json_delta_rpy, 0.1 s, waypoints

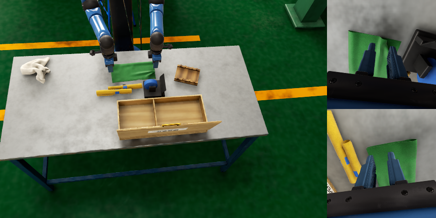R 507 -122 957, 0 0 -100, -100 0 0, 26. L 498 150 943, 0 0 -100, 100 0 0, 26. Base. Camera 1534 -88 2312, -46 15 -88, 18 98 8

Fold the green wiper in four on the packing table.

{"right": {"position": {"x": 0.4, "y": -0.6, "z": 0.3}, "rotation": {"roll": 0.1, "pitch": 0.5, "yaw": 0.0}}, "left": {"position": {"x": -0.4, "y": -3.2, "z": -28.2}, "rotation": {"roll": 0.0, "pitch": 0.2, "yaw": 0.0}, "grip": 0.24}, "base": {"forward": 0.0, "left": -0.5, "turn_left": 0.0}}
